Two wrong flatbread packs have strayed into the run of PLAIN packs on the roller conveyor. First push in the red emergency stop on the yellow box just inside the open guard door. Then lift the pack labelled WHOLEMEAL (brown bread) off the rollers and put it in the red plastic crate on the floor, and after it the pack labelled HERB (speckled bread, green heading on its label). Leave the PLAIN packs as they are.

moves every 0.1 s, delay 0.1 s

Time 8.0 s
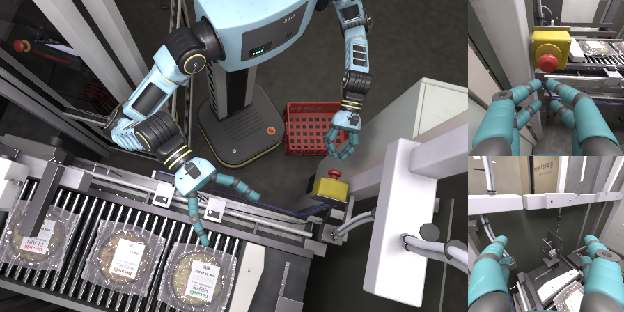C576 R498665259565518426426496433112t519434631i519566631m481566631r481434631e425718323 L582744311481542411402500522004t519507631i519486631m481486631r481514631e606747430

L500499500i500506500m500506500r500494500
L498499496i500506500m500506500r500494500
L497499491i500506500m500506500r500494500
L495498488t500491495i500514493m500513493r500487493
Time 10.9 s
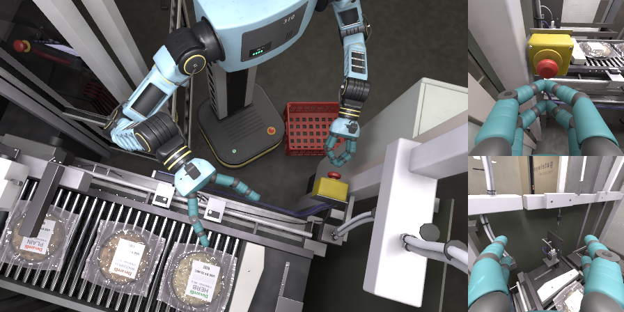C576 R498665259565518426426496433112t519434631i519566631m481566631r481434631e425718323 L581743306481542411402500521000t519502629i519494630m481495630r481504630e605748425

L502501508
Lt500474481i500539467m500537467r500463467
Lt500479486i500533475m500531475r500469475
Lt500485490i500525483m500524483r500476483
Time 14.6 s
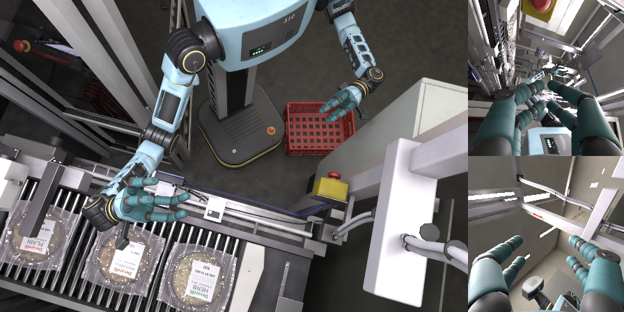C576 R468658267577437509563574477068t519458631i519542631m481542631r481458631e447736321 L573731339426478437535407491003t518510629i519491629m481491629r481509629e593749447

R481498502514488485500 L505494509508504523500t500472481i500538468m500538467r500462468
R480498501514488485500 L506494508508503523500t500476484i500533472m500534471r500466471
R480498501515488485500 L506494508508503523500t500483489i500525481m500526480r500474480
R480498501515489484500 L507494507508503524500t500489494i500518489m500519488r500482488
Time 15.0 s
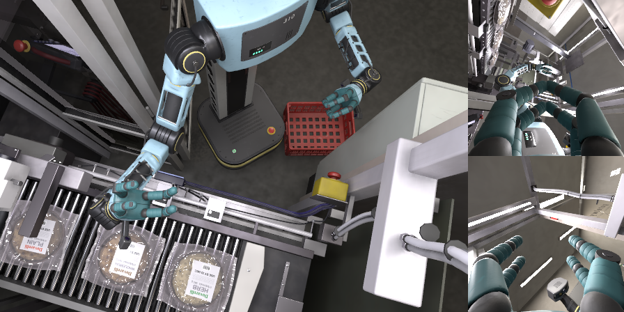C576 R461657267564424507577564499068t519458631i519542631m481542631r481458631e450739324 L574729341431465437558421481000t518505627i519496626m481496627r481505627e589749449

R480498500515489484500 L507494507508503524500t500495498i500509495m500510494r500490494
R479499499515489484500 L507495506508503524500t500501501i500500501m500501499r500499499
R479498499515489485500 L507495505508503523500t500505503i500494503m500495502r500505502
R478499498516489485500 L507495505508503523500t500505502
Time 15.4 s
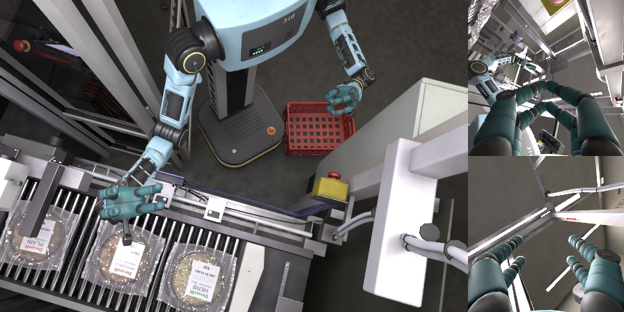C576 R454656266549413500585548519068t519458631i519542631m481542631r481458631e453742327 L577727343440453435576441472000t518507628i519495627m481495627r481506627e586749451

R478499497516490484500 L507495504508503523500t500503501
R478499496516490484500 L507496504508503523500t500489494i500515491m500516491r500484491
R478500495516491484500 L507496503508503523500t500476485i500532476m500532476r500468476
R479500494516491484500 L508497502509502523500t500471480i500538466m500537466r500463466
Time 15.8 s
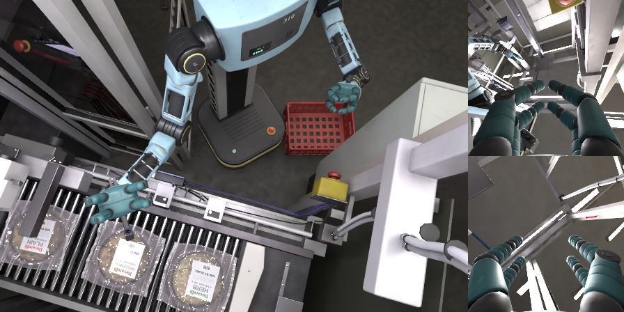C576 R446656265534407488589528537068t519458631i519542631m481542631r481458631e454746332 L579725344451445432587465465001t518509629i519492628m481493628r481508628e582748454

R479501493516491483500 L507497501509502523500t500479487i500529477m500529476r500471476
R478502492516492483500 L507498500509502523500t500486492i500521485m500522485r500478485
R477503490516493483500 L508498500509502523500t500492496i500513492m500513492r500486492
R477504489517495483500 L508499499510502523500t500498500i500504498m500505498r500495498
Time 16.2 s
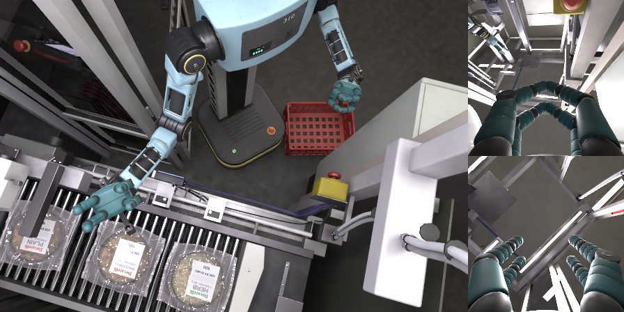C576 R439656261519406473587504549068t519458631i519542631m481542631r481458631e454748336 L582724344464441428592493460000t518505627i519496626m481496626r481505626e579747456

R481504490514496486500 L507500500508501519500t500504502i500495502m500495502r500505502
R489502495509498491500 L504500500t500505503i500494503m500495503r500505503
R495501498 L502500501502500505500t500504502m500496502
Lt500496498i500506497m500507497r500493497
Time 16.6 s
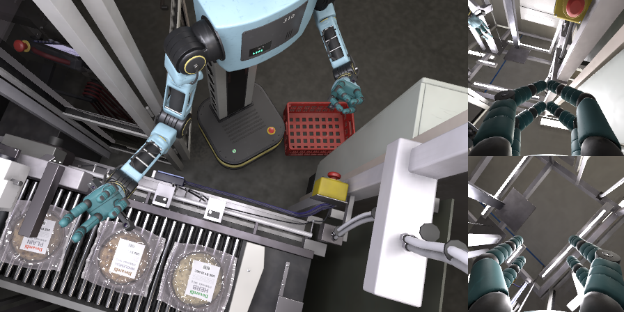C576 R432658257506409459583482553068t519458631i519542631m481542631r481458631e453749339 L585724343476441423590517459000t518509629i519492628m481492628r481509628e576746459

Lt500482490i500525484m500526484r500474484
Lt500472481i500538469m500538468r500462468
Lt500476484i500532473m500533472r500467472
Lt500483489i500525482m500526480r500474480
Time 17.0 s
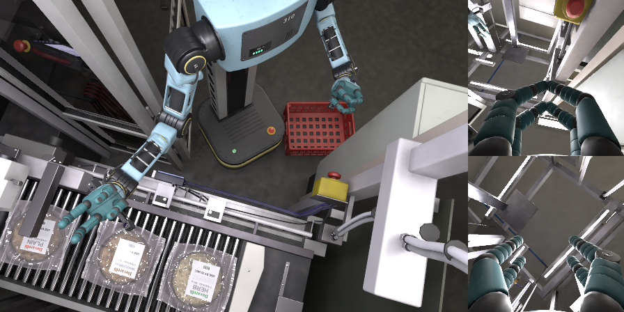C576 R431658257505410458583480552068t519458631i519542631m481542631r481458631e454749340 L585724343477442422590518460000t518506627i519496626m481496627r481505627e576746459

R501498503 Lt500489494i500517489m500518488r500481488
Lt500495497i500508495m500510494r500490494
R501498503 Lt500501501i500499501m500500499r500499500
Lt500505502i500493503m500495502r500505502
Lm500495502r500505502
R500499502
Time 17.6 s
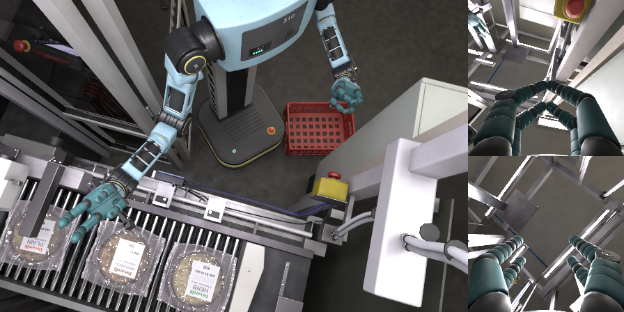C576 R432657257505410458583480552068t519458631i519542631m481542631r481458631e454749340 L585724343477442422590518460000t518508629i519494627m481493627r481507628e576746459

Lt500489495i500516491m500516491r500484491
Lt500476486i500533476m500533476r500467476
Lt500471481i500538467m500538467r500462467
Lt500478485i500531475m500532474r500468474
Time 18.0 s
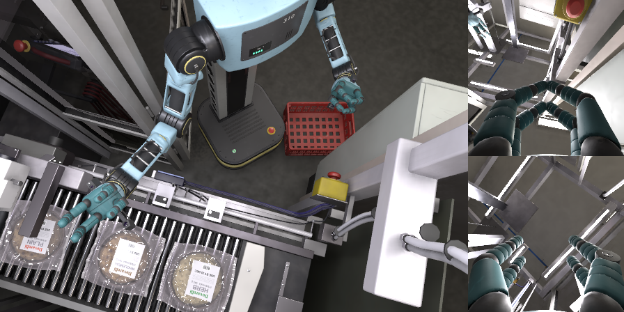C576 R431657258505410458583480552068t519458631i519542631m481542631r481458631e454749340 L585724343477442422590518460000t518506627i519496626m481495627r481506627e576746459

Lt500483490i500523483m500525482r500475482
Lt500489494i500516490m500517489r500483489
Lt500496498i500507496m500509495r500491495
Lt500502501i500498501m500499500r500501500
Lt500505502i500493503m500495502r500505502
Lm500495502
Lt500498499i500503498m500504498r500496498
Lt500483491i500523485m500523485r500476485
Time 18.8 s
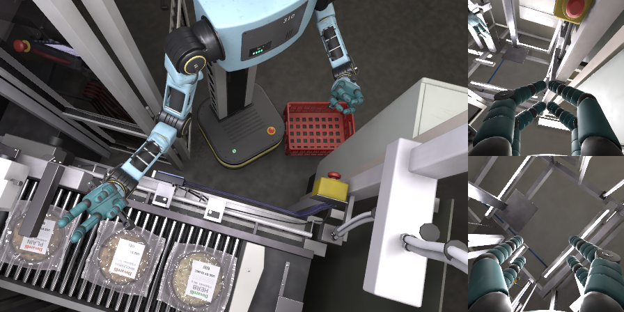C576 R431657258505410458583480552068t519458631i519542631m481542631r481458631e453749340 L585724343477442422590518460002t518510629i519491628m481492628r481509628e576746459

R499500501501500499500 L501500501501500502500t500478487i500531478m500531478r500469478
R492503496506500494500 L503501500504500507500t500496498i500511494m500512493r500488493
R485506489511500489500 L505501498507500514500t500529507i500473508m500474507r500526507
R479510484515501485500 L507503497510500519500t500551505i500445507m500446506r500553506
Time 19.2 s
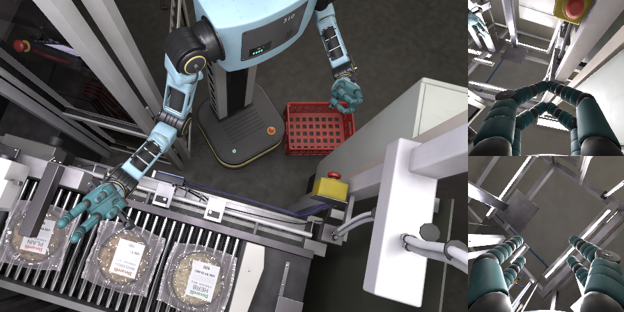C576 R431658257504410456582478552068t519458631i519542631m481542631r481458631e453749340 L585724343478442421589521460000t518506627i519496625m481495626r481505626e576746459

R477513481516502483500 L507505495511500521500t500548503i500444505m500444504r500555504
R476516480517503483500 L508506494512499521500t500531498i500461499m500460499r500539499
R476518480518504483500 L508508493513499521500t500511497i500484496m500483496r500517496
R477521481518505483500 L509511492514498521500t500503499i500496498m500496498r500504498
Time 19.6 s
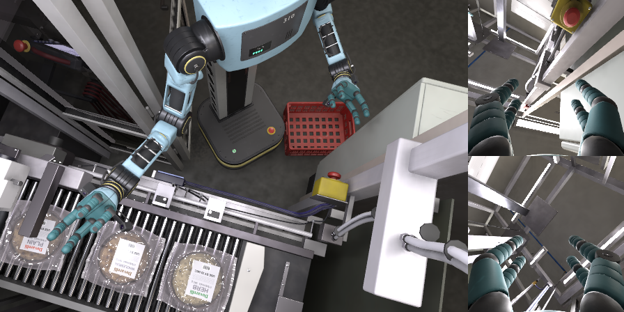C576 R423662250488420442577455545068t519458631i519542631m481542631r481458631e453750341 L587726341490448415582544464093t518555633i519446633m481445633r481555633e573744461

R477524482518506484500 L509514492515496520500t500500499r500500499
R478526484518506484500 L511519491516495518500t500499500i500501500m500502500r500499500
R479528485519506484500 L511523490517494516500r500498500
R482529488519505483500 L512526491519493514500t500499500i500501500
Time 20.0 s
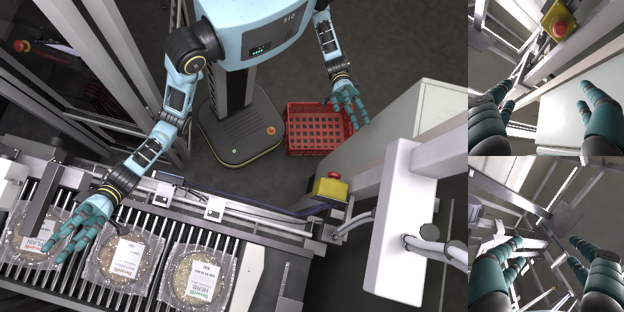C576 R415670244471437428569435530068t519458631i519542631m481542631r481458631e454750341 L591731338504462407570567476099t518558631i519442631m481441631r481559631e571743463

R485529490518504483500 L511529492520492513500t500499500i500501500m500501500
R488529494518504482500e497499500 L511532494521492512500t500499500i500501500m500501500r500499500
R491529496518503482500e496499499 L511534497521492511500m500501500
R493529499518502482500 L510534499521493510500t500499500m500501500
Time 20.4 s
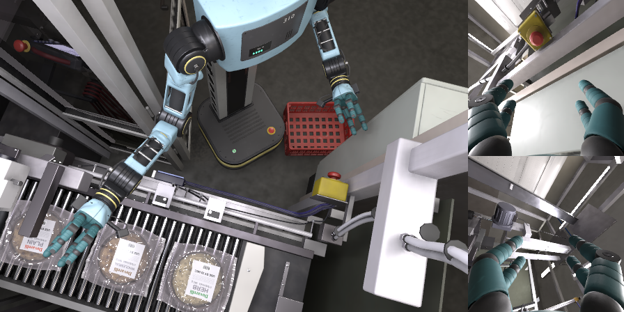C576 R409680239457459419556418512068t519458631i519542631m481542631r481458631e453749340 L595740334516484402560580497097t518557631i519443631m481443631r481557631e570743463

R496529502517501482500 L509535501522493510500i500501500m500501500r500499500
R498528506517500482500 L506534503521493511500
R501527509517499482500 L504532505521493513500
R503527511517499482500 L501529506520493514500
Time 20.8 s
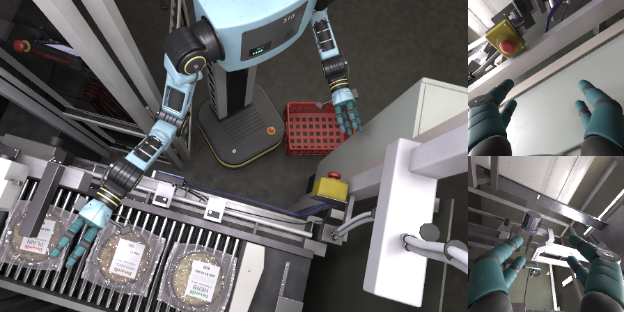C576 R407691239450485414539408493068t519458631i519542631m481542631r481458631e452749340 L598753334524510403549584521096t518556631i519444631m481444631r481556631e570744462

R505527513516499482500 L499526507519494516500
R507527515516499482500 L497524507517495518500
R509526517516499481500 L496520507515497519500
R510526518517499481500 L495517507513498521500
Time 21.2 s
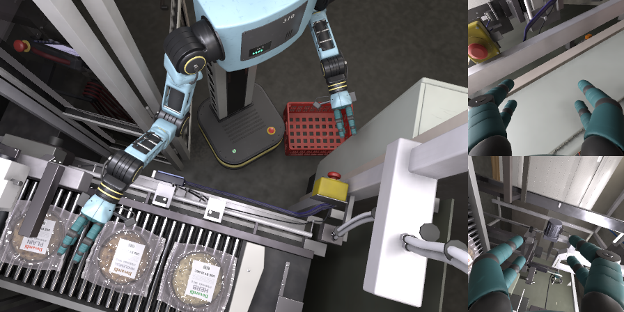C576 R408701242451511413520405476068t519458631i519542631m481542631r481458631e452749340 L598762336527535410532585542095t518556631i519444631m481444631r481556631e569745461

R512526519517500481500 L494514507512498522500
R513527521517500482500 L493512508511499522500
R514527522517501482500 L492509508510499523500
R516527522517501482500 L492507508508500523500
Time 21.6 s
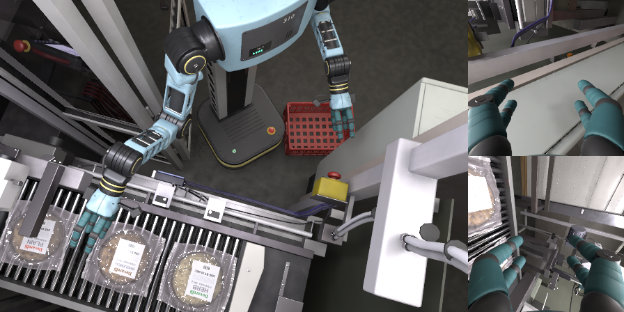C576 R412710248457537418500409459068t519458631i519542631m481542631r481458631e454749339 L596768338518552417510583555095t518556631i519444631m481444631r481556631e573746459

R517526523517502482500 L492505508508500524500
R517524522516502483500 L492504508507500524500
R515522520515502485500 L492502508507500524500
R512518516513502488500 L491501508507500524500
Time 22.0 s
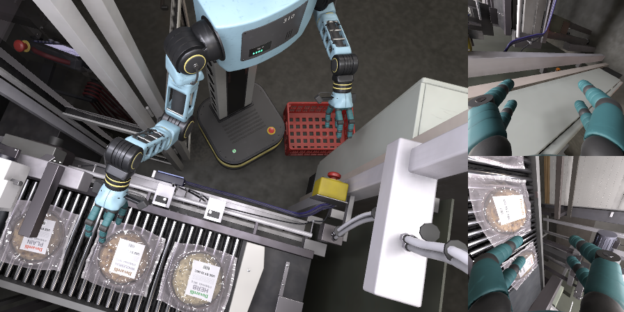C576 R417720256466559427482420443068t519458631i519542631m481542631r481458631e456749337 L593770341503563422488578562095t518556631i519444631m481444631r481556631e577747458

R509513512510502491500 L491499508507499524500
R505508508506501494500 L490497509507499523500
L490496509507500523500
L489495509507500523500
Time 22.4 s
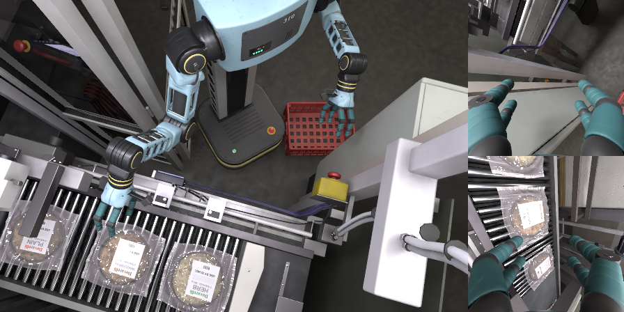C576 R421725260472571436473430434068t519458631i519542631m481542631r481458631e457748335 L589771343486567427468566567095t518556631i519444631m481444631r481556631e580747457

L489495509508500524500
L489494508508499524500
L489493508508499524500
L489492508508499523500
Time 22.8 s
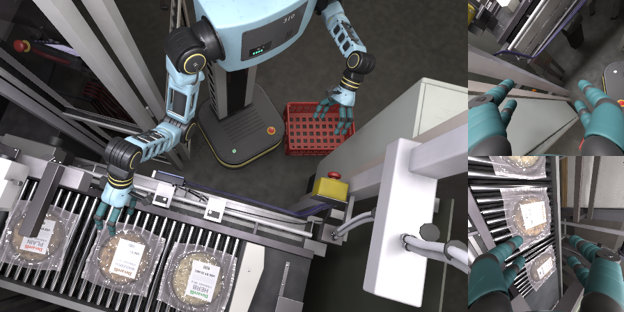C576 R421726260473572436472431434068t519458631i519542631m481542631r481458631e457748335 L585769346468567433452549572095t518556631i519444631m481444631r481556631e582748455

L489492508508500523500
L490492508508500522500
L491493507507500520500
L493495506506500516500
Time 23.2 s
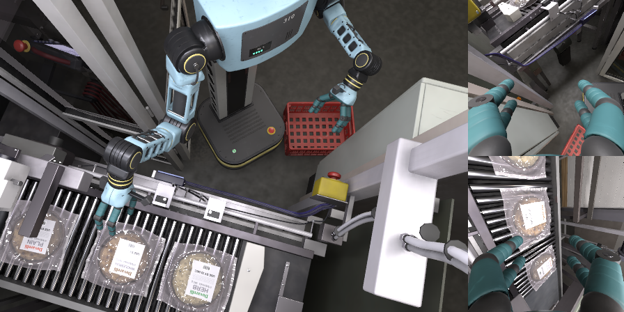C576 R421726260473572436472431434068t519458631i519542631m481542631r481458631e457748335 L581766348452562438441528575095t518556631i519444631m481444631r481556631e583749453

L494496505504500512500
hold
hold
hold
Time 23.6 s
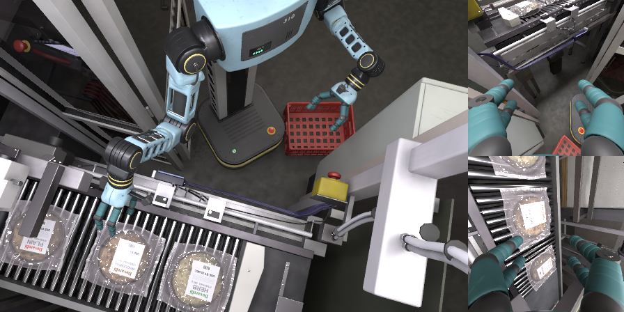C576 R421726260473572436472431434068t519458631i519542631m481542631r481458631e457748335 L579765350443557442437515576095t518556631i519444631m481444631r481556631e583749451

hold
hold
R500503501e499504500 L500503501e497505499
R500510501e499510500 L500510501e497511499
R500519501e499519501 L500519501e498519499
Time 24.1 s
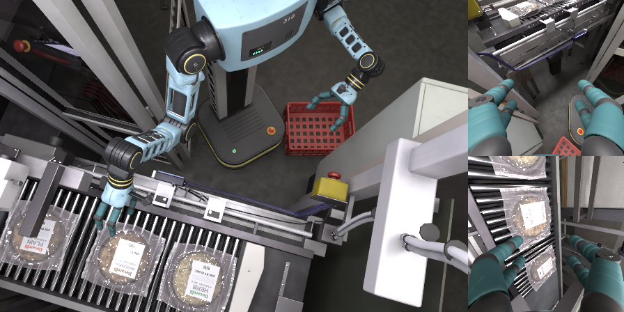C576 R421726260473572436472431434068t519458631i519542631m481542631r481458631e457748335 L579765350442557442437514576095t518556631i519444631m481444631r481556631e583750451

R500527501e501525502 L500527501e499524500
R500532502e502529504 L500532501e499527501
R500531502e501529503 L500531501e499528501
R500529502e501529502 L500530501e499528500
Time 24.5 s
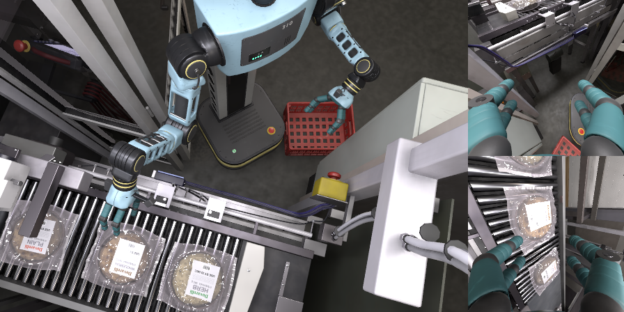C576 R421735260473572436472431434068t519458631i519542631m481542631r481458631e458755336 L579774350442557442437514576095t518556631i519444631m481444631r481556631e582756451

R500527501e500528500 L500528501e500528500
R500527501e500528500 L500528501e500528500
R500527501e500527499 L500527501e500528500
R500526501e500527500 L500527501e500528500
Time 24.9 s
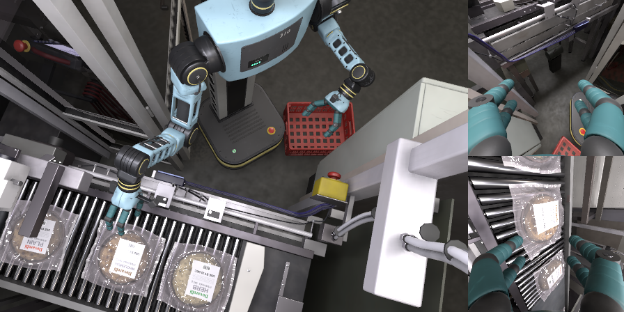C576 R421745260473572436472431434068t519458631i519542631m481542631r481458631e458765336 L579784350442557442437514576095t518556631i519444631m481444631r481556631e582766451

R500525501e499527499 L500526502e500527500
R500523501e498526497 L500523502e501527500
R500518502e497522495 L500518501e502525499
hold
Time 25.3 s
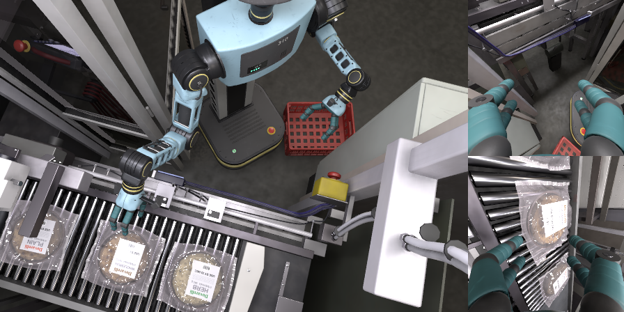C576 R421753260473572436472431434068t519458631i519542631m481542631r481458631e458774336 L579792350442557442437514576095t518556631i519444631m481444631r481556631e582775451

hold
hold
hold
R500513499
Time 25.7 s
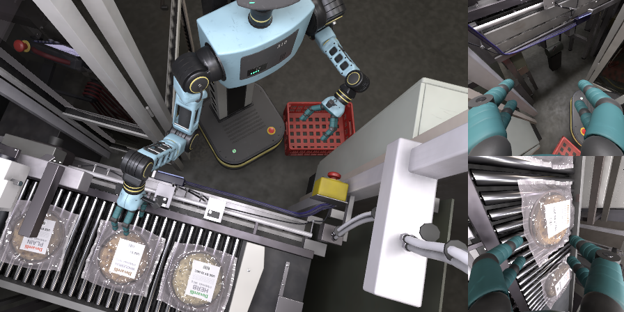C576 R421755260473572436472431434068t519458631i519542631m481542631r481458631e457777335 L579794350442557442437514576095t518556631i519444631m481444631r481556631e582779451

R500526497499501500500
R500537496498501501500
R499539496
R499534497498500501500
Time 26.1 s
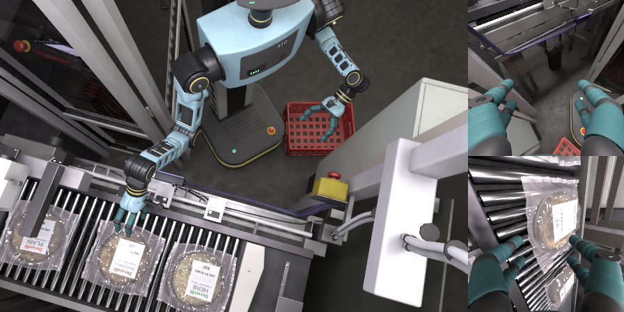C576 R421763259472571436472430435068t519458631i519542631m481542631r481458631e459780339 L579794350442557442437514576095t518556631i519444631m481444631r481556631e582779451

R499526498498500501500
R500516497
R499507495498500501500
R498502492497500501500
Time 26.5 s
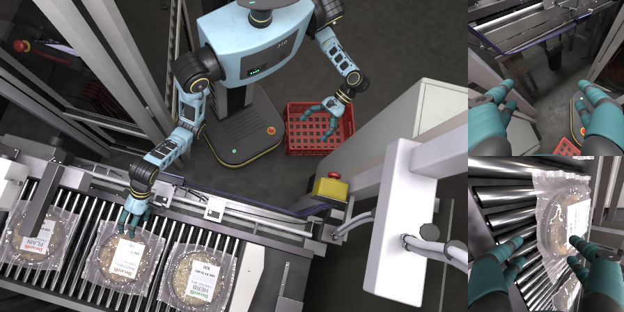C576 R421771258471570435472428436068t519458631i519542631m481542631r481458631e463782345 L579794350442557442437514576095t518556631i519444631m481444631r481556631e582779451

R497500488496500501500
R495499483495500502500
R494499479495500502500
R493498475493500503500
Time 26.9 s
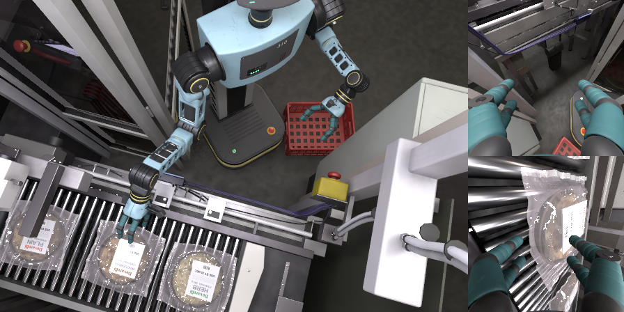C576 R419771253470567432473425439068t519458631i519542631m481542631r481458631e463782345 L579794350442557442437514576095t518556631i519444631m481444631r481556631e582779451

R492498473493500503500
R492498471492500503500
R492499470492500504500
R492499470491500504500
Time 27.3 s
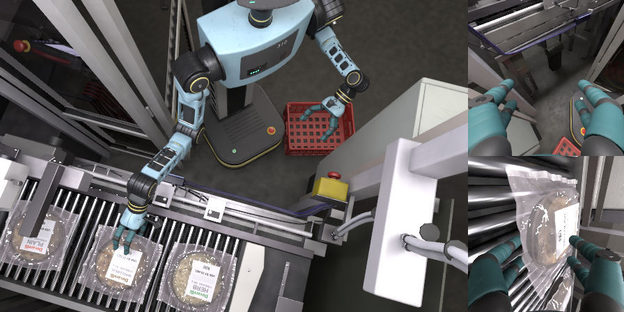C576 R417771244468561427475421444069t519457631i519542631m481542631r481458631e462781341 L579794350442557442437514576095t518556631i519444631m481444631r481556631e582779451

R492499471491500504500
R492499472492500503500t500501500
R492499474493500503500
R493499477494500503500
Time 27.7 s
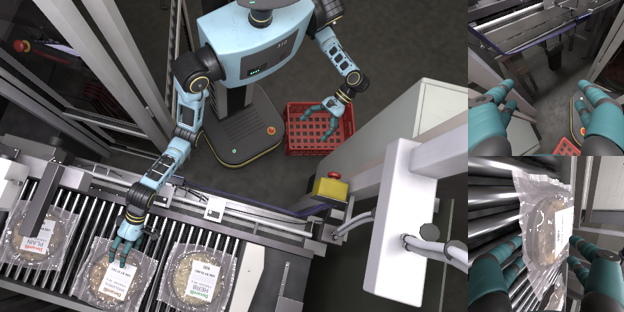C576 R414771234466553422479415452069t519458631i519542631m481542631r481458631e461779338 L579794350442557442437514576095t518556631i519444631m481444631r481556631e582779451

R495499481494500503500
R497499486t500502501r500501500
hold
R498500495r500503500 L499500500
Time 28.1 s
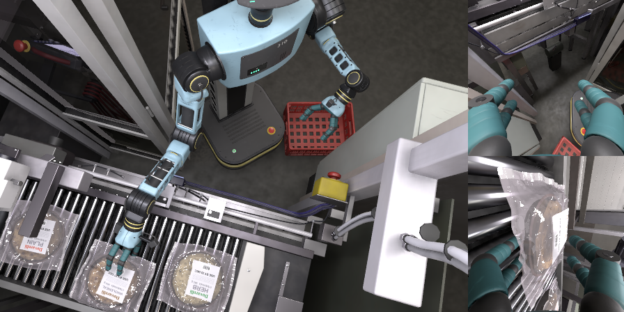C576 R413770228465548420481412456070t518456631i519542631m481542631r481456631e460778335 L579794350442557442437514576095t518556631i519444631m481444631r481556631e582779451

Ri500498500m500498500
Rt500507500i500490500m500490500r500512501
Rt500512499i500481498m500481498r500520499
Rt500514498i500479497m500479497r500522498
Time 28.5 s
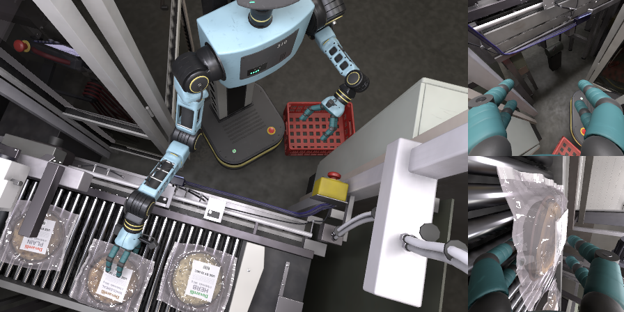C576 R413770227465548420481412456063t518459631i519538631m481538631r481458631e460778334 L579794350442557442437514576095t518556631i519444631m481444631r481556631e582779451

Ri500486498m500486498r500518498
Rt500508499
Rt500508500i500493499m500494499r500512499
Rt500517496i500478493m500479493r500527493
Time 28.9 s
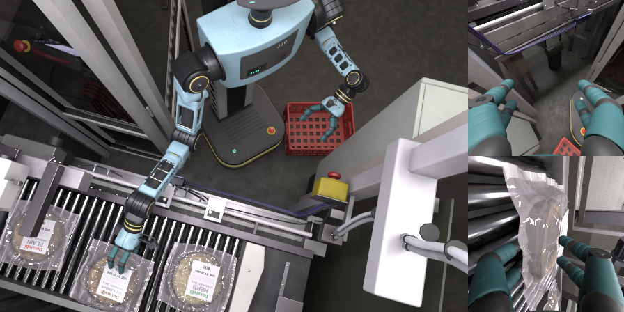C576 R412770227464548420481412456041t518469630i519526630m481525630r481468630e460778334 L579794350442557442437514576095t518556631i519444631m481444631r481556631e582779451

R499499499t500528490i500462482m500463482r500543482
R499499498t500534485i500455472m500456473r500550472
R499498497t500529487i500459473m500460474r500545473
R500498498t500524490m500463475r500538476
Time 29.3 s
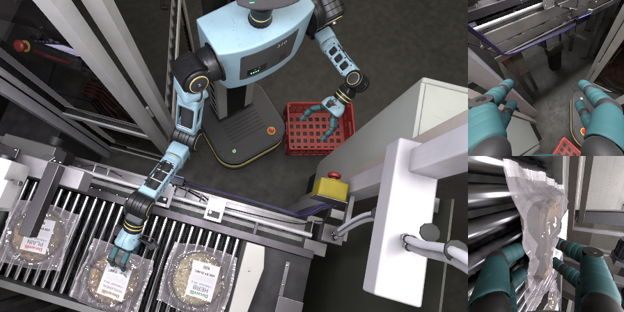C576 R412771227464548420481412456010t518486625i519512627m481513627r481486626e460778334 L579794350442557442437514576095t518556631i519444631m481444631r481556631e582779451

R500498498i500464474
R500498498t500519491i500463473m500462473r500535477
R499499498t500519491i500462472m500461472
R499499497i500461471m500460471
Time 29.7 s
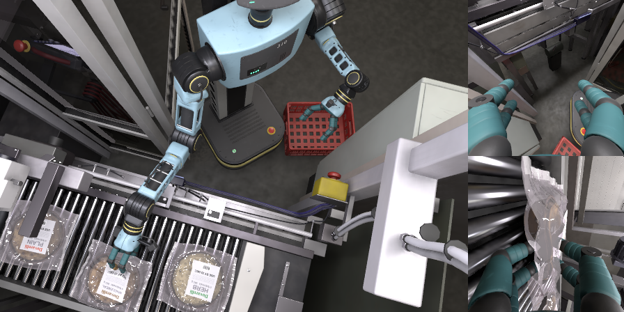C576 R412770226464547419481412457006t518491625i519513629m481514629r481491625e460777333 L579794350442557442437514576095t518556631i519444631m481444631r481556631e582779451

R499500497t500519491m500459469r500533478
R499500497i500459469
R499500497m500458468
R499500497
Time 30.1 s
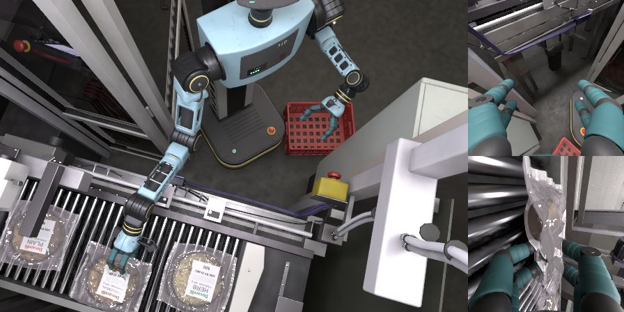C576 R412770225464547419481412457004t518493624i519514630m481515630r481493624e460777333 L579794350442557442437514576095t518556631i519444631m481444631r481556631e582779451

Rt500518491i500459468
hold
Ri500458467
Rt501519490m500457467r500532478
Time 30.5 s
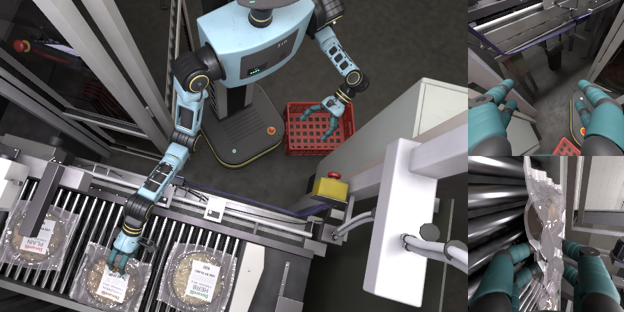C576 R412770225464547419481412457004t518493625i519513630m481514630r481493624e460777333 L579794350442557442437514576095t518556631i519444631m481444631r481556631e582779451

hold
hold
Rt500520489
hold
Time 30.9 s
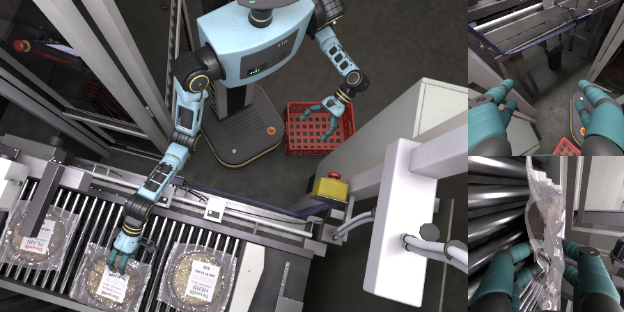C576 R412770225464547419481412457004t519493625i519513630m481515631r481495624e460777333 L579794350442557442437514576095t518556631i519444631m481444631r481556631e582779451

Ri500457466m500456466
R500496501501500499500r500530479
R501490504503500498500
R502481509505499497500m500455465r500529480
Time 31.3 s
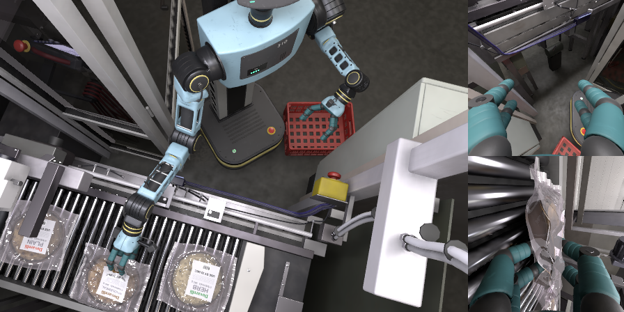C576 R412769225464547419481412457004t518494625i519514631m481516631r481496623e460777333 L579794350442557442437514576095t518556631i519444631m481444631r481556631e582779451

R503473513507499497500
R504467517508500496500i500456465
R505464519509500496500
R505462521509500496500
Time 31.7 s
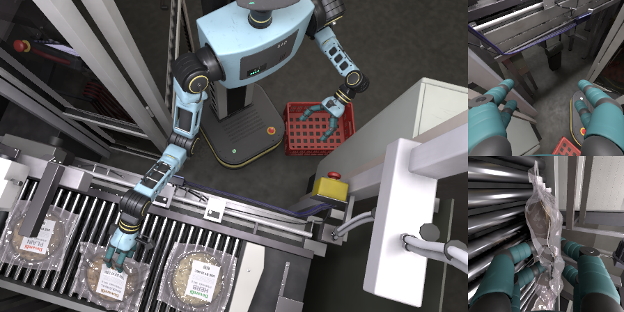C576 R413761229466554423478416451005t518494625i519515631m481516631r481497623e458775330 L578794350442557442437514576095t518556631i519444631m481444631r481556631e582779451

R506461521509500496500
R506461521509500496500i500456464m500454464r500528480
R505461521510500496500
R505465519509500497500
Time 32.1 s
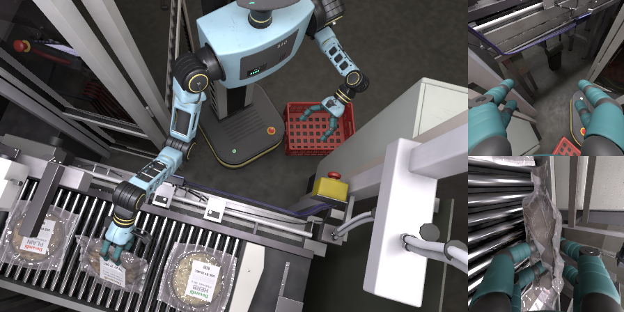C576 R415750235469562428475422443004t518494625i519515631m481517632r481498623e456770324 L578794350442557442437514576095t518556631i519444631m481444631r481556631e582779451

R505469517508500497500m500453463
R503479512
R502487508t501518490i500456464
Rt501517491
